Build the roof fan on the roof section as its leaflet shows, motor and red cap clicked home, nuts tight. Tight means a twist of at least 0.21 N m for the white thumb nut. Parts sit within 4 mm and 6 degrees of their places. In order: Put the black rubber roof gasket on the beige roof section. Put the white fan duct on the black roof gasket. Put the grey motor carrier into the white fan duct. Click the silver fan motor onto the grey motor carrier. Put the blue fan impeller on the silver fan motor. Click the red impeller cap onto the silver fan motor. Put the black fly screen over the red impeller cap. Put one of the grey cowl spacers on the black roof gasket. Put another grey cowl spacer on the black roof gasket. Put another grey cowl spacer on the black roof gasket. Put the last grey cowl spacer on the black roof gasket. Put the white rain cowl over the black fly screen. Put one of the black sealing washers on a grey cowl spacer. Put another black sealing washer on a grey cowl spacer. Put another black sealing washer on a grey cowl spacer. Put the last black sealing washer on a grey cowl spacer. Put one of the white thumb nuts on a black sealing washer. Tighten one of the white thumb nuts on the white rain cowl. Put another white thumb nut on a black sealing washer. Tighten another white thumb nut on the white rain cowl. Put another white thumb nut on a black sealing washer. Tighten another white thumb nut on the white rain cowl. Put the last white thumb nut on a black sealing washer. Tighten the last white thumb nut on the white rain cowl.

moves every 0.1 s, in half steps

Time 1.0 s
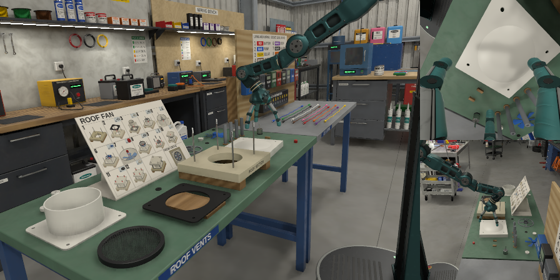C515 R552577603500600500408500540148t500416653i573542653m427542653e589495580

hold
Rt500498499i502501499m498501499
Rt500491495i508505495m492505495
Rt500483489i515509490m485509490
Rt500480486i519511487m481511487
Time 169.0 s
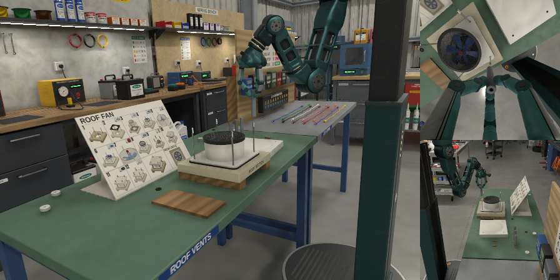C515 R536535532499600501600501494012t500487652i513508652m488507652e593528548

Ri487492493m512495494
R500502500i487492493m512495494
Ri488492493m512495494
Ri488492493m512496494
R498502502i488492493m512496494
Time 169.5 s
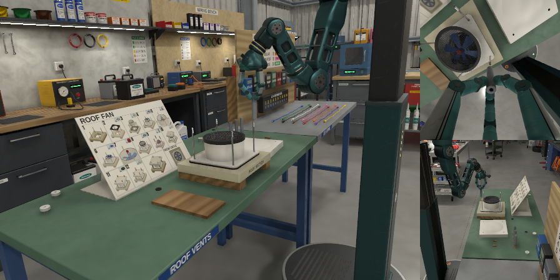C515 R536536532500600500600500494012t500487652i513508652m488507652e594528549

R495504505502498498500t501508496i487492493m512496494
R495506507503498496500t501508496i487492493m512496494
R495506507503500496500t501508496i487492493m512496494
R495508505t501508496i487492493m512496494
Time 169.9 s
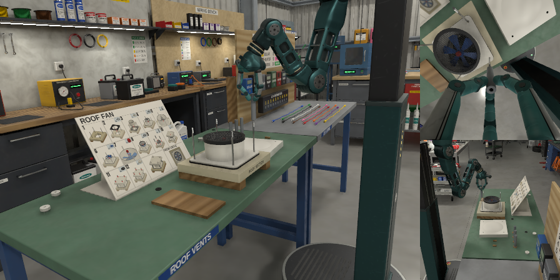C515 R535538533502600502600499495012t500487652i513508652m488507652e593528549

R497510504t501508496i487492493m512496494
R500510502t501508496i487492493m512496494
R502510500t501508496i487492493m512496494
R500512500t501508496i487492493m512496494
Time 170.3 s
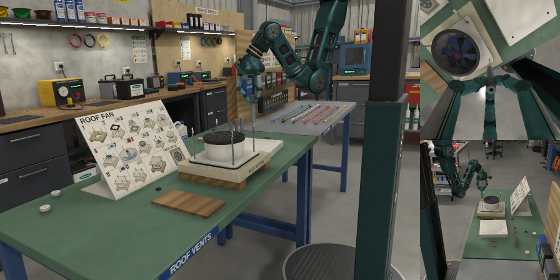C515 R534539533502600502600498494012t500487652i513508652m488507652e594528550

R500512500t501508496i487492492m512496494
R500510500t501508496i487492492m512496494
R500506500t501508496i487491492m512496494
Rt501509496i487491493m512496494
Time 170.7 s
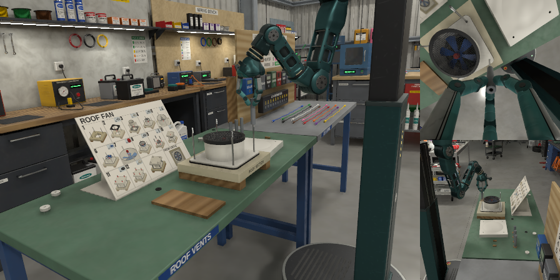C515 R534542533502600502600499495012t500487652i513508652m488507652e596529550

Ri486491492m513495493
Ri486491492m513495493
R500502500t501509496i487491492m512496494
R500516500t501508496i487491493m512496495
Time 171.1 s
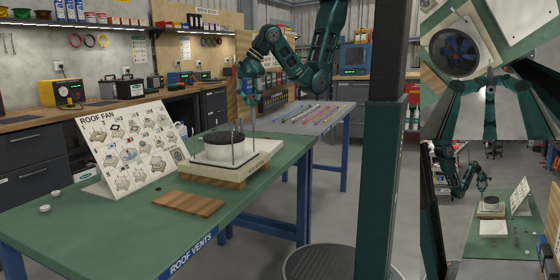C515 R534542533502600502600499494012t500487652i513508652m488507652e596529550

R500534500t501508496i487492493m511496495
R500550500t501508496i488492493m511496495
R500560500t501508496i488492493m511497494
R502564500t501507496i488492493m511497495
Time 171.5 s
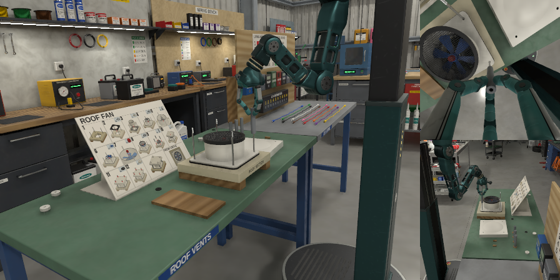C515 R534551533502600502600498494012t500487652i513508652m487507653e602530553

R502564500t501507496i489492493m510497495
R500558500502502500500t501508496i488492493m511497495
R500550500t501509495i485490491m513496493
R500538498t501511495i484489490m515495492
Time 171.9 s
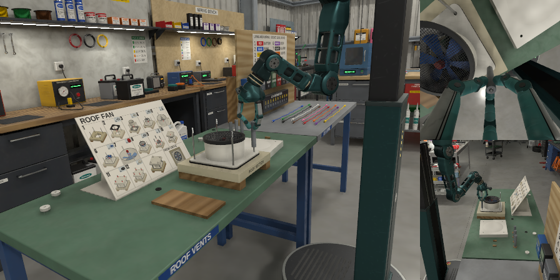C515 R535565534502600503600498494012t500487652i513508652m488507652e607531555

R500526498t501509496i487491492m512496494
R500514500t500503498i495497497m505498498
Rt500499500i501500500m499500500
Rt500498500m499501500
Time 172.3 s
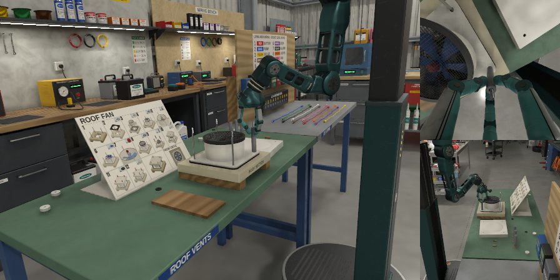C515 R534569533502600503600498494013t500487652i514508652m487507652e609531555

Rt500498500i501501500m498501500
Rt500498500i502501500m498501500
Rt500495500i504503500m495503500
Rt500493500i506503500m494503500
Ri504502500
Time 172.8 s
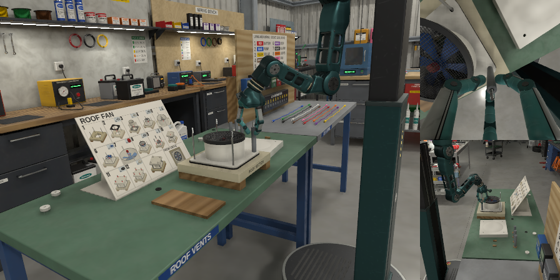C515 R534569533502600503600498494021t500482652i517510652m483510652e609531555

hold
hold
Rt500499501
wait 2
R500478500
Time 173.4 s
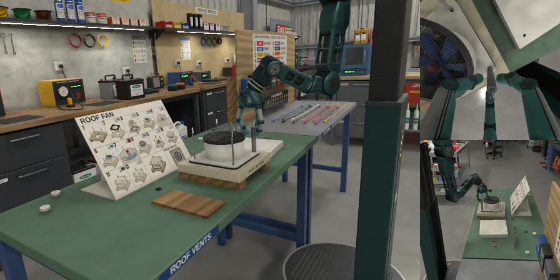C515 R535569533502600503600498494030t500477653i520512653m480512652e609531555

R500456500
R500436500
R500424502t500498500i502501500m498501500
R499436506500502500500
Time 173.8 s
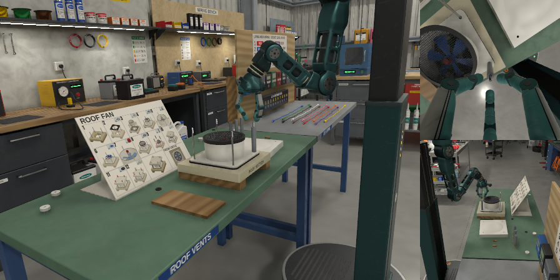C515 R534554534501600503600499493032t500476653i521512652m479512652e604531553

R496458513500506500500
R490478531500514500500
R485492546500520500500
R484504554500526498500
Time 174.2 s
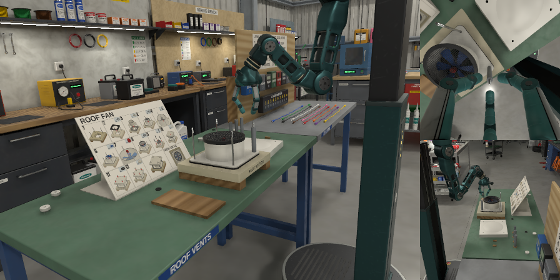C515 R533550540501600503599499484034t500475653i522513653m478513652e600530553

R483510560500528500500
R482512566500528500500
R484514566500530500500
R484512566500530502500
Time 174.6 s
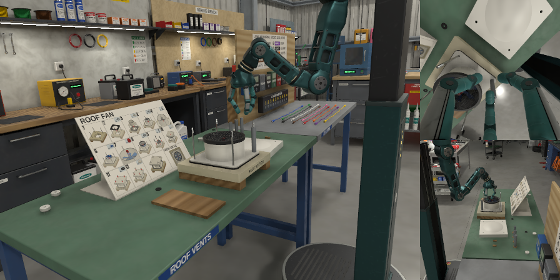C515 R529553555502600501592498460034t500475653i522513653m478513652e599530556

R486512567502528502500
R488512565502526500500
R488510563500526500500
R490510563500526500500
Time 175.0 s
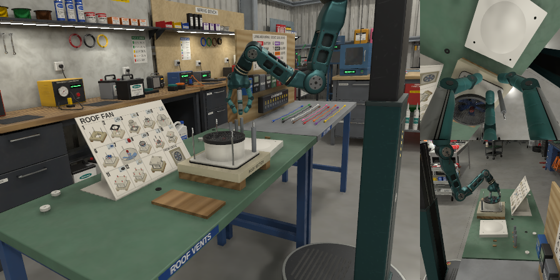C515 R526555570502600500582498442034t500475653i522513653m478513652e597530559

R493512562502526500500
R493510562502524502500
R493510562502524502500
R495510560502522500500
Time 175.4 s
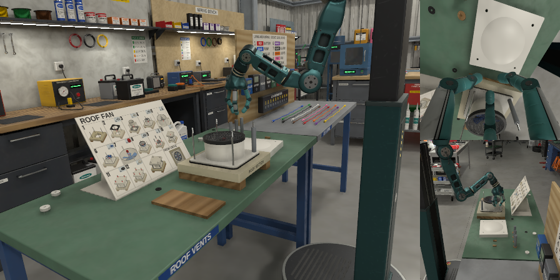C515 R524558584502600500569499428034t500475653i522513653m478513652e595529562

R497510558500522500500
R497510560500522500500
R498510565502524500500
R501512571502526502500
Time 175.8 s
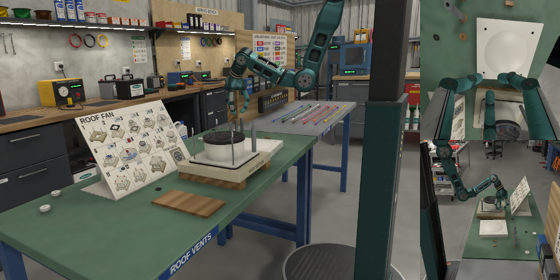C515 R524560597502600500555499417034t500475653i522513653m478513652e592528565

R502514580502528502500
R503514592502532500500
R508516601500534500500
R509516605502534502500
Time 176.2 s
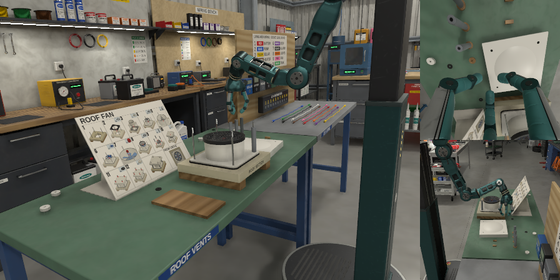C515 R525563615501600499536499407034t500475653i522513653m478513652e588526572

R513516606502534500500
R517516605502534500500
R520516603502532502500
R524516602502532500500
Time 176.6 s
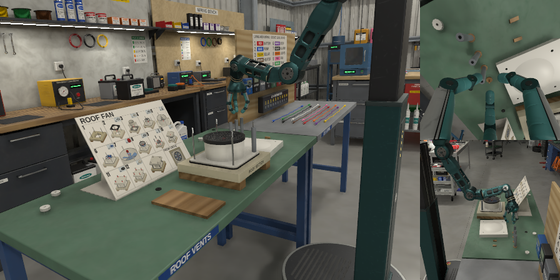C515 R528567639500600499512499401034t500475653i522513653m478513652e583521583

R526516600502530500500
R527516594502528500500
R525514584502526500500
R520516559502518500500
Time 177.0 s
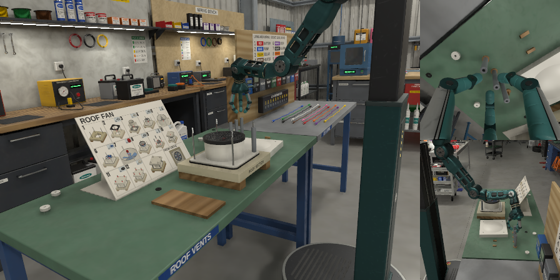C515 R535571661500600499488499401034t500475653i522513653m478513652e579514596

R512518533502510500500
R506512513
hold
hold
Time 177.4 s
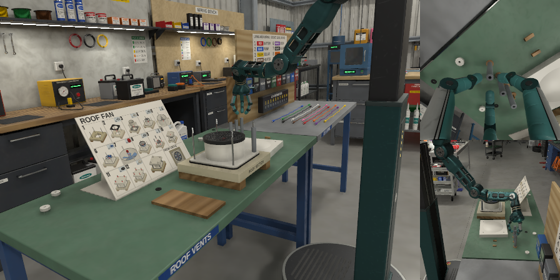C515 R536573664500600500485500401034t500475653i522513653m478513652e579512599

R496516497
R496532499502500500500
R496538499
R498536500
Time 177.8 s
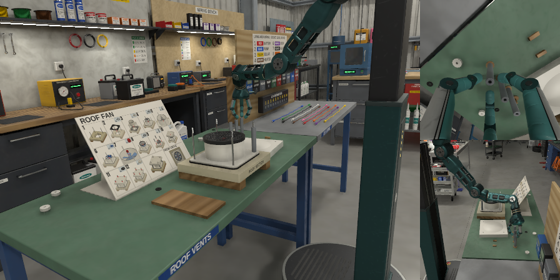C515 R535580664500600501485501401034t500475653i522513653m478513652e578512599

R500534500
R500528500
R500516500
hold
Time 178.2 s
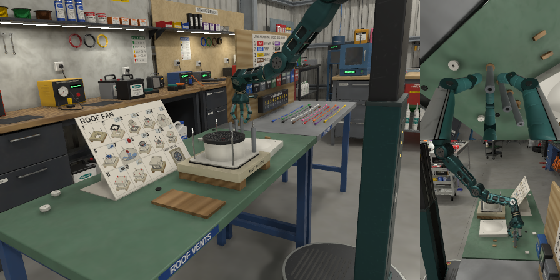C515 R535585664500600501485501401034t500475653i522513653m478513652e577510600

R500500500
Rt500504500i497499500m502499500
Rt500509500i493496500m507496500
Rt500507500i494497500m506497500
Rt500506497i493496497m507496497
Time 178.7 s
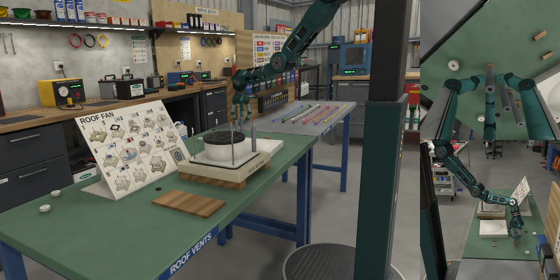C515 R535585664500600501485501401023t500482653i517510653m482510653e577510600

Rt500503500i498499500m502499500
Rt500504500i496498500m504498500
Ri498499501m502499501
Ri497498500m504498500
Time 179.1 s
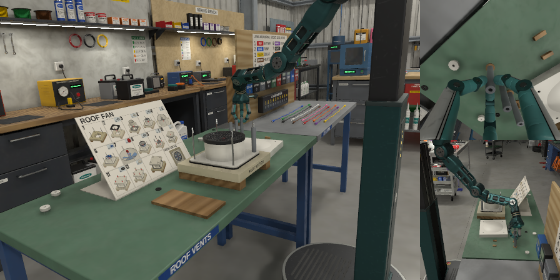C515 R535585664500600501485501401015t500485653i514508653m486508653e577510600

Rt500505497i493496496m507496496
Rt500512493i486492491m514492491
Rt500515492i482490489m517490489
Rt500515492i482490489m517490489
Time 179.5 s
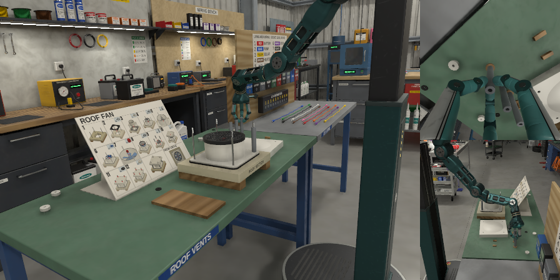C515 R535585664500600501485501401012t500487652i513507651m487507651e577510600

Rt500515492i482489488m518489488
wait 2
R500480500
R500456500
R496432491500498500500
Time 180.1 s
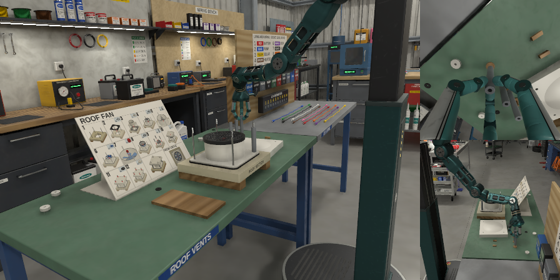C515 R535580664500600501485501401011t500487652i512507651m487507651e578511599

R491414482500494500500
R485408469500492500500
R479410458498490500500
R474424444498486498500
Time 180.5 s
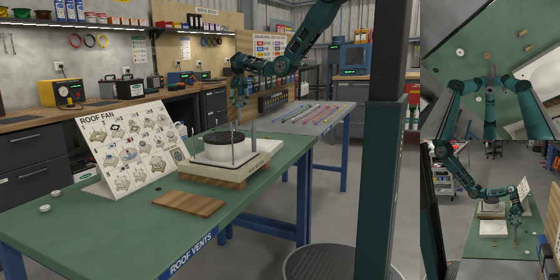C515 R532561657499600501491501400011t500487652i512507651m487507651e578514594

R469442435498482498500
R466462419498478500500
R464478406498474500500
R465484400498472500500
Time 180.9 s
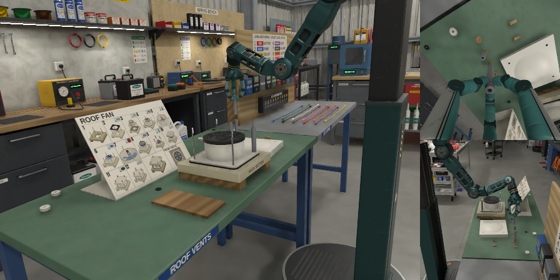C515 R525551640499600501507501400011t500487652i512507651m487507651e577517586

R467486400498472500500
R467486400500472500500
R467484400500472500500
R469484403498470500500
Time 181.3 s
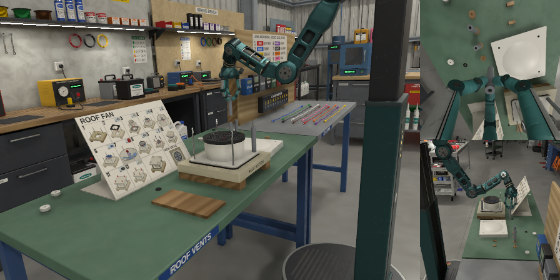C515 R518548618499600501528501404011t500487652i512507651m487507651e577520576

R467482402498470500500
R465482402498470500500
R463482404498468500500
R461484403498468500500
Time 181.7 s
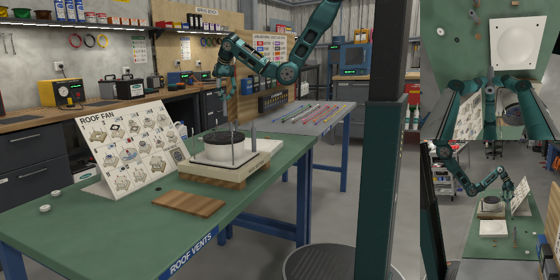C515 R510544597500600501550501414011t500487652i512507651m487507651e575520568

R457484403500470500500t500516491i483489488m518488488
R457482405500470500500i483489488m518488488
R456482407498470500500i483489488m518488488
R454484406498472502500i483489489m518488489
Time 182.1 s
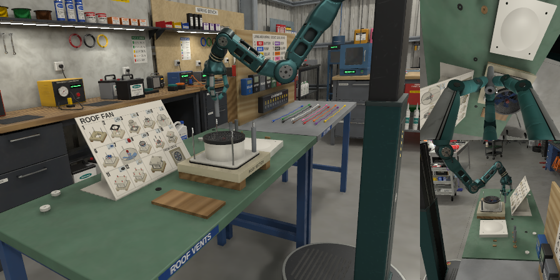C515 R500540575500600501569501427011t500487651i512507651m487507651e569517560

R454484406500472502500i483489489m518488488
R457484405500474500500i483489489m518488488
R457484405498474500500i483489489m518488488
R458486405498474502500i483489489m518488488
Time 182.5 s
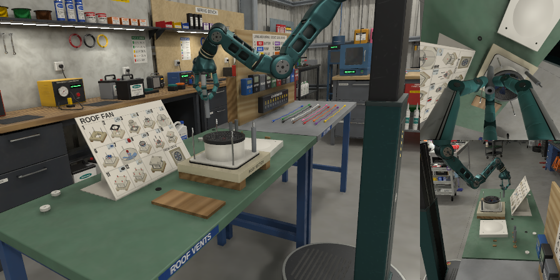C515 R490537554500600501582500443011t500487651i512507651m487507651e562512552

R461486403500476502500i483489489m518488488
R465486402500478500500i483489489m518488488
R467486402498478500500i483489489m518488488
R472488407498478502500i483488489m518488488
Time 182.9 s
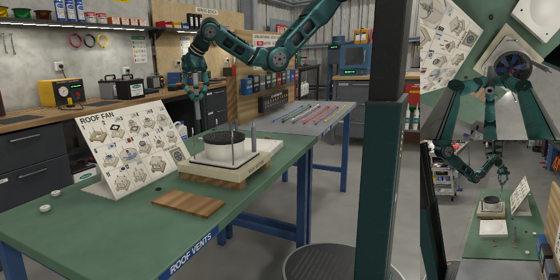C515 R482534533500600500591500459011t500487651i512507651m487507651e556504542

R477492416500480502500i483488489m518488488
R486508445500488502500i483488489m518488488
R493522472498494502500i483488489m518487488
R499518492i483488489m518487488
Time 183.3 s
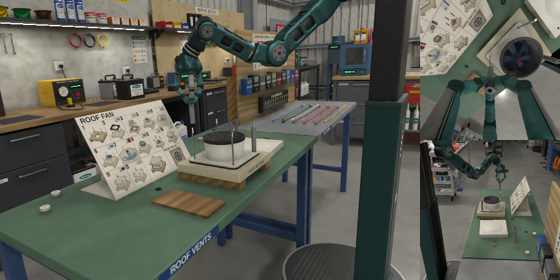C515 R479535520499600500595501468011t500487651i512507651m487507651e554500536

Ri483488489m518487488
Ri483488489m518487488
Ri483488489m518487488
Ri483488489m518487488
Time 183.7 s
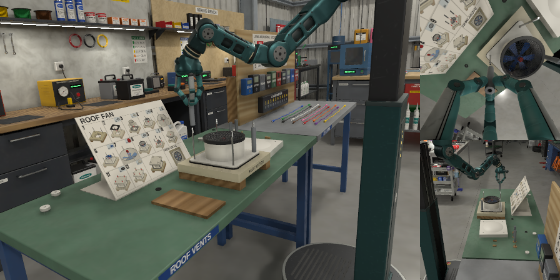C515 R479536519499600500595501469011t500487651i512507651m487507651e555501536

R499502504i483488489m518487488
R498504510i483488489m518487488
R498504512498500502500i483488489m518487488
R498504512i483488489m518487488
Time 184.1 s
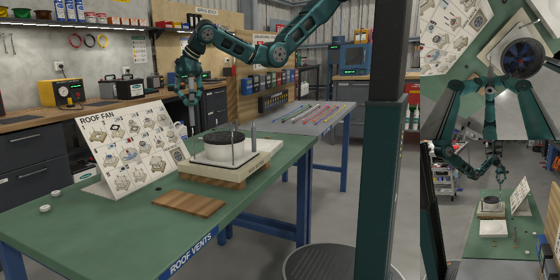C515 R479537521499600499595501468011t500487651i512507651m487507651e555502537

R499504508i483488489m518487488
R499508504i483488489m518487488
R500510502i483488489m518487488
R500512500i483488489m518487488
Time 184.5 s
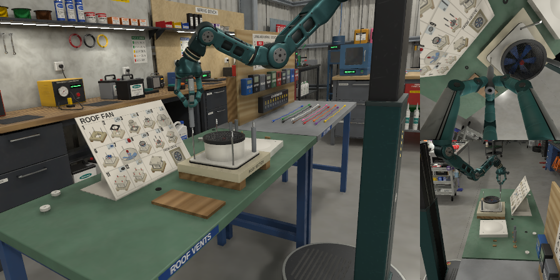C515 R478539522498600499595501469011t500487651i512507651m487507651e555502538

R500512500i483488489m518487488
R500512500i483488489m517487488
R500510500i483488489m517487488
Ri483488489m517487488
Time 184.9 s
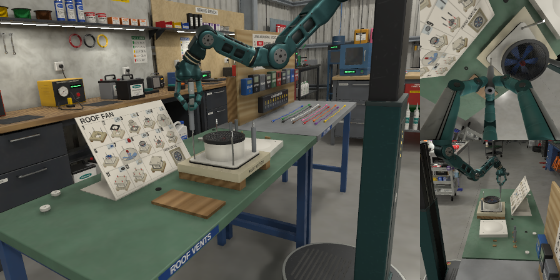C515 R478541522498600499595501468011t500487651i512507651m487507651e556503538

Ri483488489m517487488
Ri483488489m517487488
Ri483488489m517487488
R500502502i483488489m517487488
R500516502i483488489m517487488
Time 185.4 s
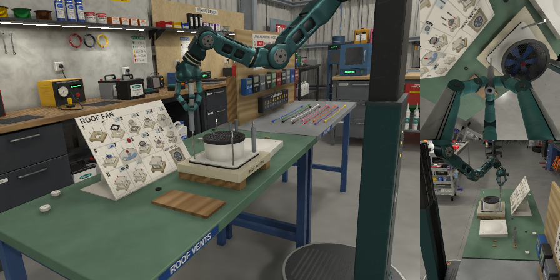C515 R478542522498600499595501468011t500487651i512507651m487507651e556503538

R502534500i483488489m517487488
R500552500i484488489m517487488
R500562500i484488489m517486488
R502566500i484488489m517486487
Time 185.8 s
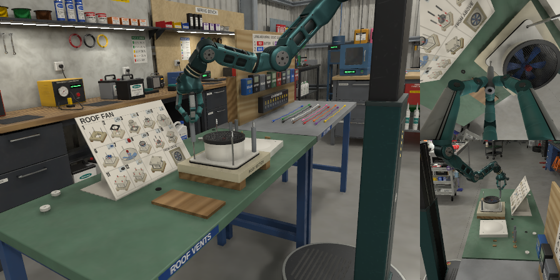C515 R478552522499600499595501469011t500487651i512507651m487507651e557505538

R500564500i484488489m517486487
R500558502i484488489m517486488
R500548502i484488489m517487488
R502538502i484488489m517486488
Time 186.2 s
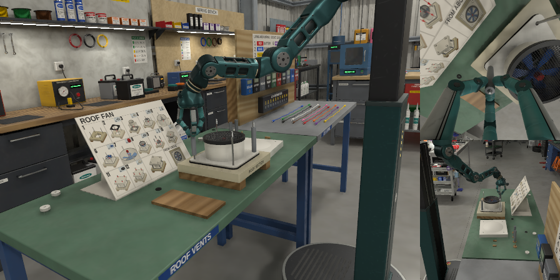C515 R478566522499600499595501469011t500487651i512507651m487507651e558506539

R502528502t500513494i487490492m514489491
R500514502t500505498i495496497m506496497
R500504502t500499500i501500500m499500500
hold
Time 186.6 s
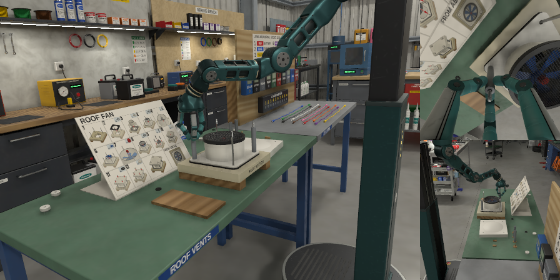C515 R478569522498600499595501469013t500486652i513508651m486508652e558506539

Rt500498500i501501500m499501500
Rt500498500i502501500m499501500
Rt500494500i505503500m496502500
Rt500494500m495503500
Rt500495500i504502501m495503500
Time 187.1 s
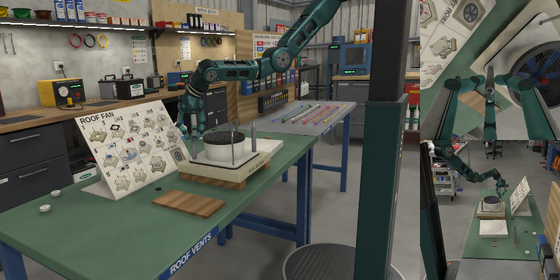C515 R478569522498600499595501468024t500480652i517510651m482510652e558506539

Rm498501501
Rt500498501i502501501
hold
Rt500499500
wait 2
R500480500
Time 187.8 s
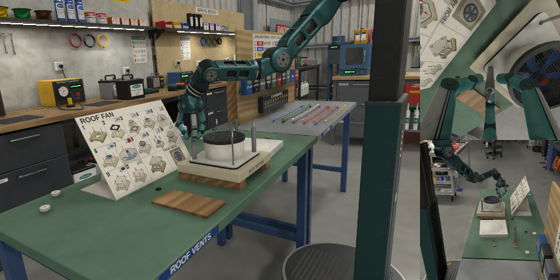C515 R478569522498600499595501468029t500477652i520511653m480511653e558506539

R500456500
R500436500
R502428500498500500500t500498500i502501500m498501500
R502436509498502500500
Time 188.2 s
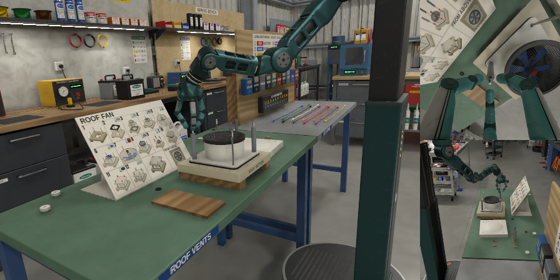C515 R478556522498600498595501468030t500476652i520512653m480512653e558506539

R504456521500506500500
R506478544500512498500
R510496567500518498500
R517506586500524500500
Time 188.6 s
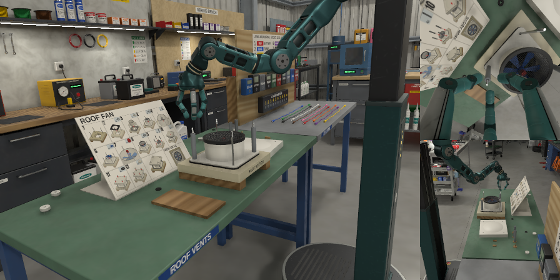C515 R479550529498600498593501462033t500475652i522513653m478512653e559508543

R523514596500528500500
R529516599500530498500
R529516599500532498500
R531518597502532498500
